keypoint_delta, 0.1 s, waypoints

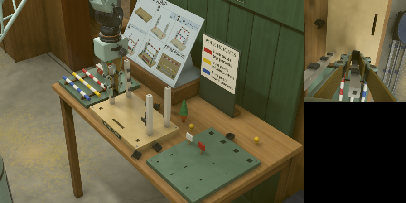R -173 1038 1629, 0 100 -1, -80 -1 -60, 23. Camera 1938, 0 56 83, 100 1 0

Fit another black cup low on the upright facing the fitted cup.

R500506498482500490518500518
